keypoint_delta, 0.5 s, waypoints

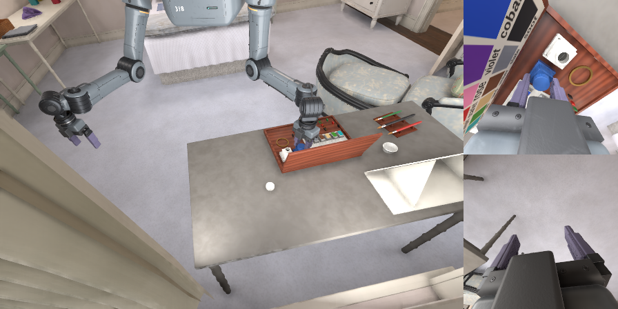R -682 622 649, 0 100 0, -97 0 23, 94. L 243 717 645, 0 100 0, -60 -1 80, 43. Base. Camera 789, -7 75 65, 100 9 0

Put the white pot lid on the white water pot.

R500500500 L486479497483500476521499522 B500500500
